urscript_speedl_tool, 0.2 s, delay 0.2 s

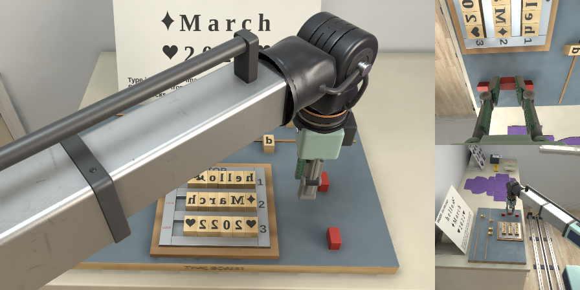R 129 489 399, 0 100 0, 2 0 100, 27. Camera 584, -1 72 70, 100 1 0

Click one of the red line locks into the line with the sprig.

speedl(in_tool([0.227, 0.046, -0.004, 0.00, 0.00, 0.00]), a=5)
rq_move(207)
